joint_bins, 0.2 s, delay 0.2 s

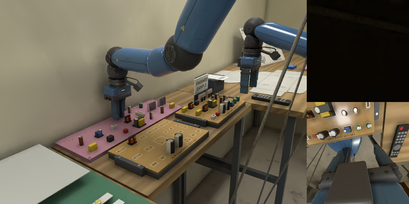R joints 13 -32 137 0 -105 -13, 230 -250 93, 0 0 -100, 0 -100 0, 94. L joints -12 26 62 -1 -83 12, 596 111 16, 8 0 -100, 0 -100 0, 17. Torso joints 744. Camera -67 723 382, 59 -74 -34, -79 -61 -4

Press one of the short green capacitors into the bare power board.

128 128 128 128 128 128 255 128 126 136 128 122 126 30 128
